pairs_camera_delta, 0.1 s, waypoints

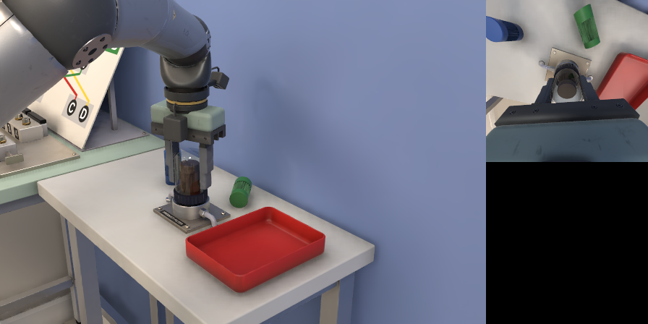R -87 25 921, 0 92 38, 88 18 -43, 49. Camera 444, 0 -92 -38

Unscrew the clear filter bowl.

rotation rx=+0.0 ry=+0.1 rz=+0.1 grip=+6
